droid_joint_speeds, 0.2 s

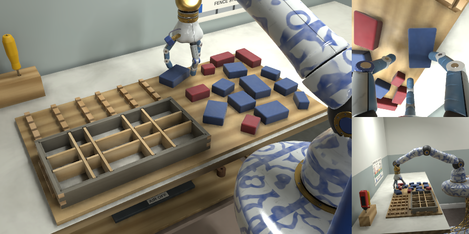R joints -11 57 -26 64 25 64 -9, 658 -27 860, 0 0 -100, 99 -12 0, 77, tips 0 -44 147, 46 26 148, -37 21 146. Torso joints 506. Base. Camera -209 515 1427, 69 -40 -60, -50 -87 0

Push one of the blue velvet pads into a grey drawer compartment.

[0.00, 0.10, 0.00, -0.32, -0.03, 0.22, 0.12, 0.44, 0.000, 0.000, 0.000, -0.041, -0.024, -0.002, 0.000, 0.000, 0.000, 0.001, 0.000, 0.000, 0.00]
